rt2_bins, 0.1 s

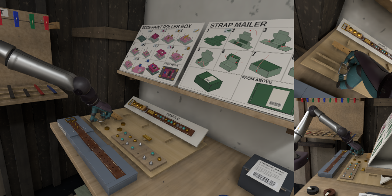R 606 89 23, 1 16 -99, 100 -6 0, 25, tips 16 19 107, 16 74 108, 6 43 68, -10 40 60, -21 40 55. Base. Camera 207 -605 402, 69 66 -30, 71 -70 8

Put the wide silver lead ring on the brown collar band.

0 120 124 133 128 128 128 228 128 128 128 128 128 128 128 128 127 128 128 127 128 128 128 128 128 128
